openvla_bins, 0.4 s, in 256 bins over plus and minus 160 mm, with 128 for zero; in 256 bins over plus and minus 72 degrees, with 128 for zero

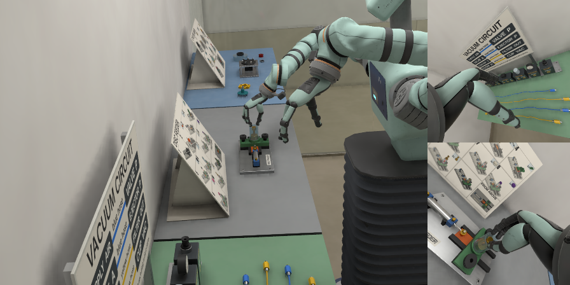R 147 -73 2007, 4 91 41, -100 5 -1, 13, tips 13 24 105, 20 50 106, 5 50 105. L 185 -27 1142, 7 90 43, 83 -29 48, 81, tips 13 10 103, 18 -89 104, 3 -90 105. Base. Camera 922, -7 -90 -43

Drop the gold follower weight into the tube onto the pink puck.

128 128 128 128 128 128 59 128 128 127 127 131 127 128 131 128 128 128 128 128 128 128 255 128 128 128 128 128 128 128 128 128 128 128 128
